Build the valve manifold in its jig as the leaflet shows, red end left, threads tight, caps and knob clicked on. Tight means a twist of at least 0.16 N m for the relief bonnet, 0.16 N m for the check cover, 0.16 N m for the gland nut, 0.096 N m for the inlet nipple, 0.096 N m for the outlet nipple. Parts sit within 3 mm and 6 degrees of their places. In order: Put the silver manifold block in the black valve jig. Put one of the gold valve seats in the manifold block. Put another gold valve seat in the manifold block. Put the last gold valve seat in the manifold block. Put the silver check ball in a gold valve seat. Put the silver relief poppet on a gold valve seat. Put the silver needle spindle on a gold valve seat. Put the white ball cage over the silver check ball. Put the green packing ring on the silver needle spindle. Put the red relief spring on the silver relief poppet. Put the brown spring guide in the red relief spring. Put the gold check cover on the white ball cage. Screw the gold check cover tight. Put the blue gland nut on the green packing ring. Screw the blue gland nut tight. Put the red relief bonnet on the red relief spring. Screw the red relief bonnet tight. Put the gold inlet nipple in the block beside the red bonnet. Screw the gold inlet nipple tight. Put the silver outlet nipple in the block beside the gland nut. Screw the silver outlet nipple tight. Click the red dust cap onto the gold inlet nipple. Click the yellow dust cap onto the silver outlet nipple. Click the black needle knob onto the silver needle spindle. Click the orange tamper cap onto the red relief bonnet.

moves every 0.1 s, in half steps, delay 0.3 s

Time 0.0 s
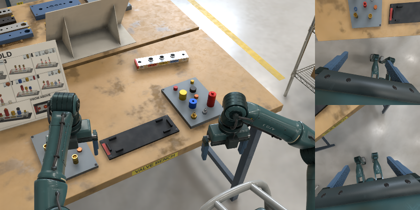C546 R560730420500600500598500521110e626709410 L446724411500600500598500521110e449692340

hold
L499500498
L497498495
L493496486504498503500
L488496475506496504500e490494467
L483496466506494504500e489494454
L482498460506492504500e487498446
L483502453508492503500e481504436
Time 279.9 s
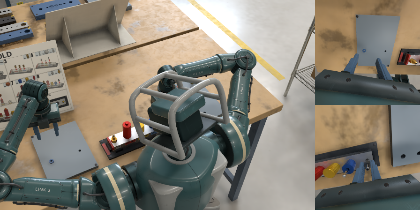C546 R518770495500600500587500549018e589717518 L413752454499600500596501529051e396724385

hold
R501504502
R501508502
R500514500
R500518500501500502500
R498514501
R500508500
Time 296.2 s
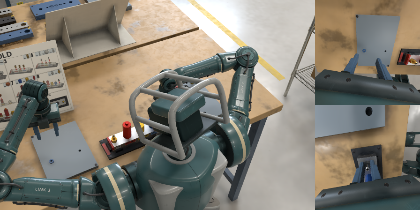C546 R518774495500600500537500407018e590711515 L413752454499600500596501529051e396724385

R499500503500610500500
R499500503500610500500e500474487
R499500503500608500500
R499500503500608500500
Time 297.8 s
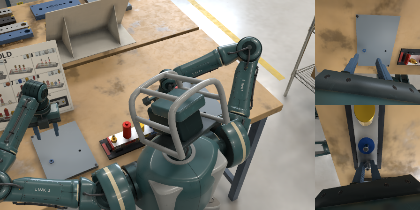C546 R518774495499600500440500580018e587691503 L413752454499600500596501529051e396724385

hold
hold
R500500500500492500500
R500500500500454500500
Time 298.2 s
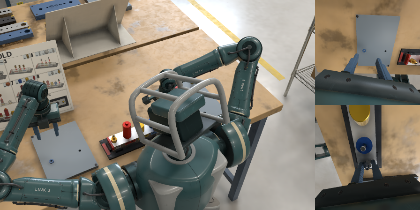C546 R518774495500600500441500581030e587691503 L413752454499600500596501529051e396724385

R500500500500414500500
R500500500500396500500e505528520
R500500500500394500500
R500500500500392500500
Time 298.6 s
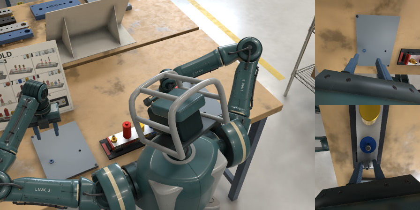C546 R518774495499600500413499549030e588694506 L413752454499600500596501529051e396724385

R500500500500392500500
R500500500500392500500e500522513
R500500500500392500500
R499500498500392500500
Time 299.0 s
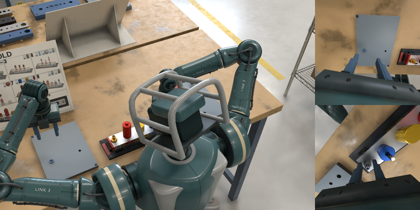C546 R518774495499600500402499481030e589701510 L413752454499600500596501529051e396724385

R500500500500392500500
R500500500500392500500e501520511
R500500500500392500500
R500500500500392500500
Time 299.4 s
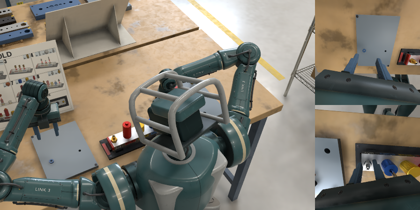C546 R518774495500600500446500416030e590706513 L413752454499600500596501529051e396724385

R500502500500392500500e501520511
R500502500500392500500
R499500498500392500500
R500500500500392500500e499518507
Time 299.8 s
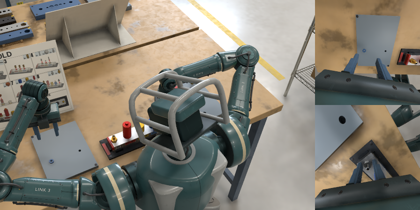C546 R518774495500600500533500406030e590711515 L413752454499600500596501529051e396724385

R500500500500392500500
R500500500500394500500
R500500500500392500500e501516506
R500500500500392500500
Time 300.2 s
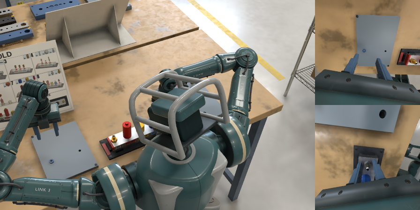C546 R518774495499600501586501450030e590715517 L413752454499600500596501529051e396724385

R499500498500392500500
R500502500500392500500e498516505
R500500500500392500500
R500500500500392500500
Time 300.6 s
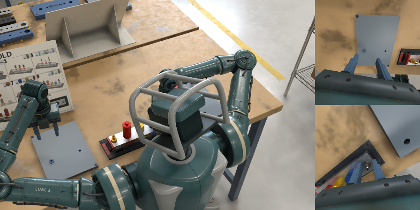C546 R518774495499600500596501527030e589719519 L413752454499600500596501529051e396724385

R500500500500400500500e496514504
R500500500500438500500
R500500500500478500500
hold
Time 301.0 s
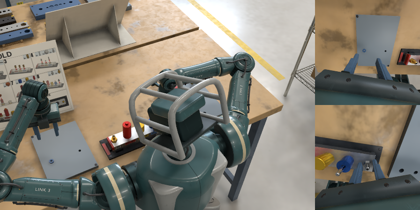C546 R518774495499600500543500590030e589722520 L413752454499600500596501529051e396724385

R500500500500500500470
hold
hold
hold
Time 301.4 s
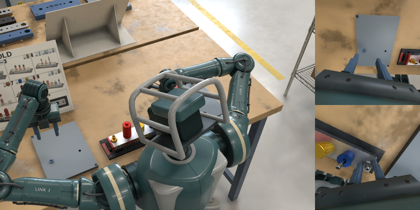C546 R518774495499600500539500592021e589723520 L413752454499600500596501529051e396724385

hold
hold
R500500500500546500500
R501500502500590500500
R501500502500608500500e501482493
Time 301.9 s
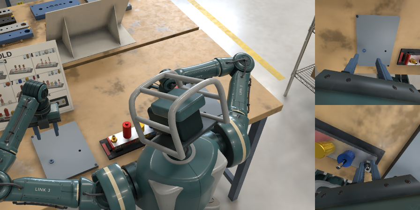C546 R518774495499600500543500590018e589723520 L413752454499600500596501529051e396724385

R501500502500608500500
R501500502500608500500e500478491
R501500502499610498500
R501500502499610498500
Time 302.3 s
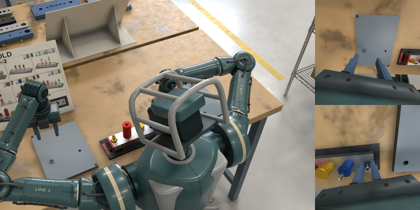C546 R518774495499600500591501542018e589720519 L413752454499600500596501529051e396724385

R501500502500608500500e501482493
R501500502500608500500
R501500502500610500500e499476489
R501500502500610500500
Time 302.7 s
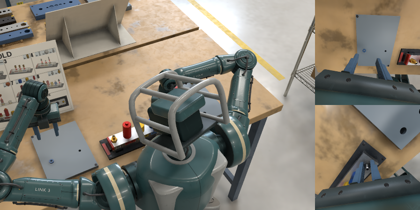C546 R518774495499600500593501463018e590716517 L413752454499600500596501529051e396724385

R501500502500608500500
R501500502500608500500e499478489
R501500502500608500500
R499500503500610500500
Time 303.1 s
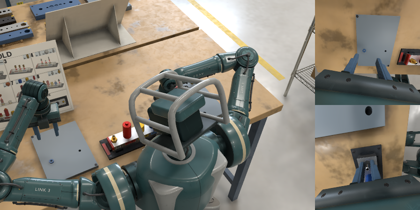C546 R518774495499600500528501404018e590712516 L413752454499600500596501529051e396724385

R499500503500610500500e498476487
R499500503500608500500
R501500502500608500500
R501500502500610500500e500474487
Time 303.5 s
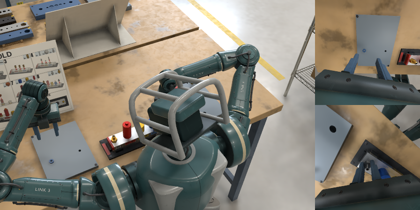C546 R518774495499600500449500414018e590707513 L413752454499600500596501529051e396724385

R499500503500610500500
R500500504500608500500
R500500504500608500500e497470481
R500500504500610500500
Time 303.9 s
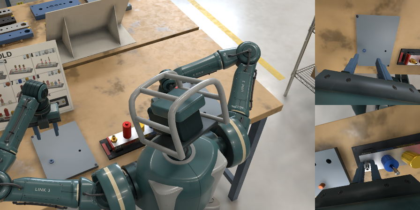C546 R518775495500600500405500468018e589702511 L413752454499600500596501529051e396724385

R500500504500608500500
R500500504500596500500
R502500504501582502500e497474479
R502500504500556500500
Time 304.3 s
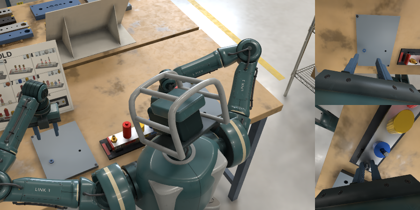C546 R518775495500600500411500546018e588696507 L413752453499600500596501529051e396724385

R500500504500532500514
R500500504502514499512
hold
hold
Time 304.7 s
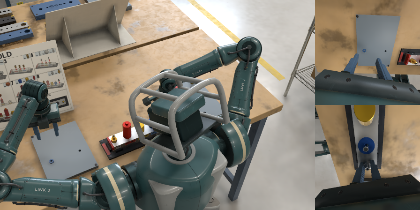C546 R518775495499600500441500580023e587692504 L413752454499600500596501529051e396724385

R502500499500492500500
R502500499500454500500
R500500500500414500500
R500500500500396500500
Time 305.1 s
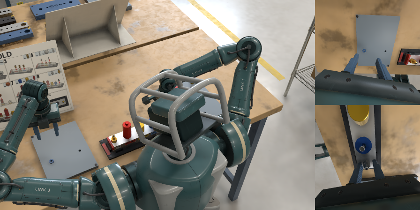C546 R518775495500600500439499580030e587692504 L413752454499600500596501529051e396724385

R500500500500392500500
R499500498500392500500e504526516
R500500500500392500500
R500500500500392500500
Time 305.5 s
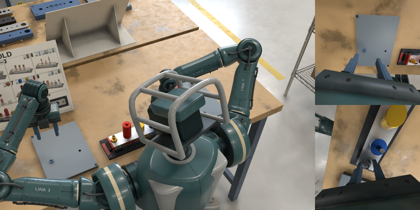C546 R518774495499600500402499521030e589698508 L413752454499600500596501529051e396724385

R500502500500392500500e503524514
R500502500500394500500
R500500500500392500500
R500500500500392500500e501520511
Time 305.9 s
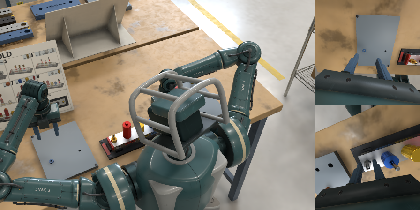C546 R518775495499600500417499444030e590704512 L413752454499600500596501529051e396724385

R499500498500392500500
R499500498500392500500
R500500500500392500500
R500500500500392500500e499516507
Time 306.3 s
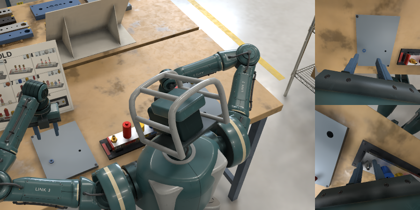C546 R518775495499600500493500400030e590708514 L413752454499600500596501529051e396724385

R500500500500392500500
R500500500500392500500
R500500500500394500500e499518507
R500500500500392500500
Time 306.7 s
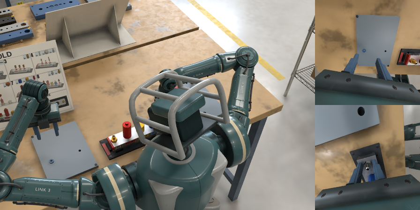C546 R518774495500600500560500420030e590713516 L413752454499600500596501529051e396724385

R500500500500392500500
R500502500500392500500e499516507
R500500500500392500500
R499500498500392500500
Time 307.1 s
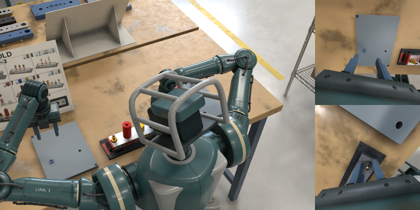C546 R518774495500600500599500487030e589718518 L413752454499600500596501529051e396724385

R500500500500392500500e497512504
R500500500500392500500
R500500500500400500500
R500500500500438500500
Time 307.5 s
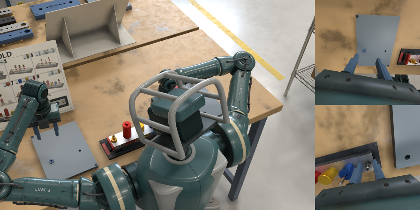C546 R518775495499600500578500563030e589721519 L413752454499600500596501529051e396724385

R500500500500478500500
R500500500500496500500
R500500500500500500470
hold
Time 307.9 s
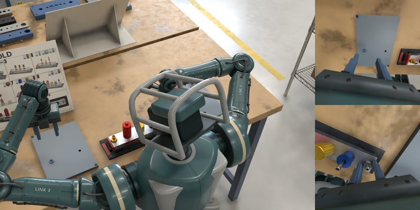C546 R518774495500600500540500592030e589723520 L413752454499600500596501529051e396724385

R500500500
hold
hold
hold
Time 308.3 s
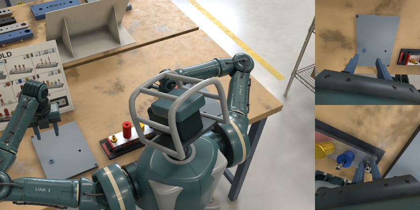C546 R518774495499600500540500592019e589723520 L413752454499600500596501529051e396724385

R500500500500546500500
R500500500500592500500e502482495
R500500500500608500500
R500500500500610500500
R500500500500610500500e503480492
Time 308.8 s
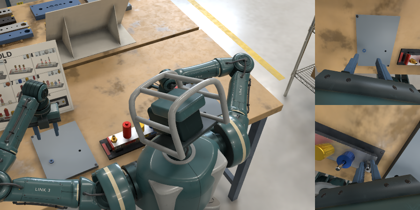C546 R518775495499600500560500580018e589722520 L413752454499600500596501529051e396724385

R500500500500610500500
R500500500500610500500
R500500500500610500500e501480493
R500500500500610500500
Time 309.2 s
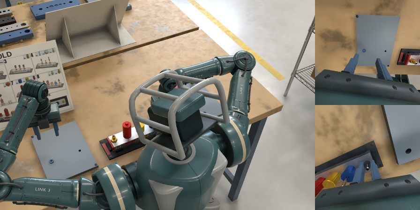C546 R518775495499600500599501511018e589718518 L413752454499600500596501529051e396724385

R500500500500610500500
R501500502500610500500e500478491
R499500503500610500500
R499500503500610500500
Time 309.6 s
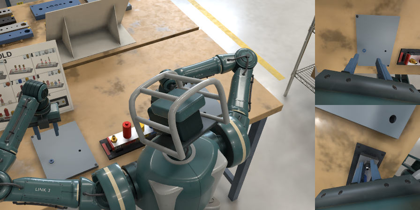C546 R518775495499600501576501435018e590714517 L413752454499600500596501529051e396724385

R499500503500610500500e499478489
R499500503500610500500
R499500503500610500500
R499500503500610500500e501476488
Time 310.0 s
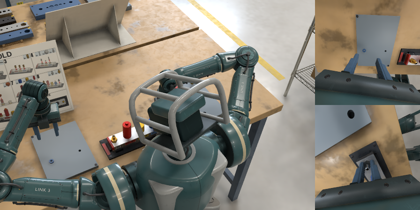C546 R518775495500600500494500400018e589709515 L413752454499600500596501529051e396724385

R499500503500612500500
R499500503500612500500e499474485
R500500504501610502500
R500500504500610500500
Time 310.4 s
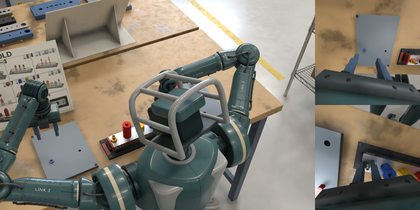C546 R518775495500600500423500437018e589704512 L413752454499600500596501529051e396724385

R500500504500608500500e496470482
R500500504500592500500
R500500504502572499500
R500500504502550499500
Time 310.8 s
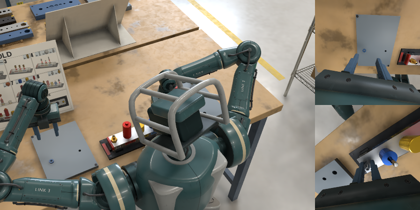C546 R518775495500600500401500513018e589699509 L413752454499600500596501529051e396724385

R500500504500534500500
R502500504500518500500
hold
hold
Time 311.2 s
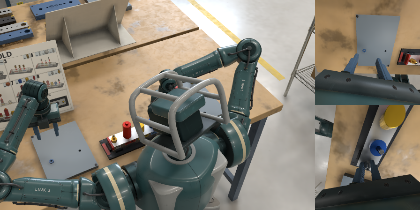C546 R518775495500600500413500549018e588696507 L413752454499600500596501529051e396724385

R500500504502502499514
R500500504502502499512
R501500502
hold
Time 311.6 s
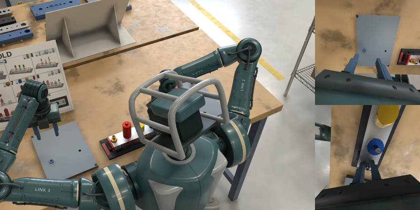C546 R518775495500600500415500553021e588696507 L413752454499600500596501529051e396724385

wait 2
R500496500
R500486500
R501466502
R502448508500498500500
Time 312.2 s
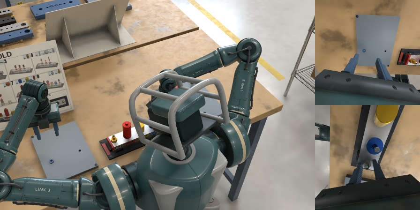C546 R518775495500600500415500553030e588695506 L413752454499600500596501529051e396724385

R508448534500490500500
R515458562500482500500
R520474581500478500500
R520486586500476500500
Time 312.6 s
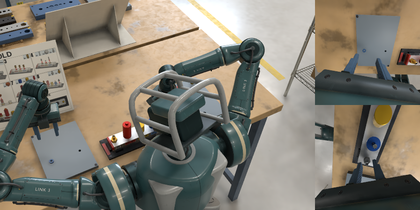C546 R518766497500600500414499552030e592695505 L413752454499600500596501529051e396724385

R521498588500474500500e516524510
R522504590500474500500
R521508588500474500500
R521514588502474499500
